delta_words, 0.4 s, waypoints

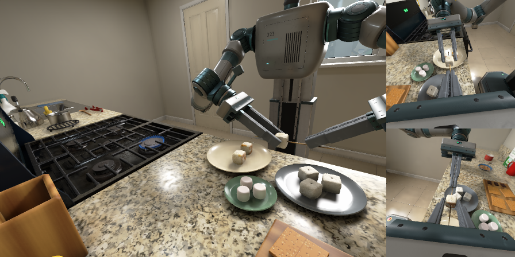R 202 219 427, 65 58 -49, -60 0 -80, 36. L 265 212 377, -65 57 50, 60 0 80, 2. Camera 308, -4 36 93, 99 11 0

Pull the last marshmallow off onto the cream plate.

R right 2 near 1 tipaway 0 close 4 L right 0 close 2
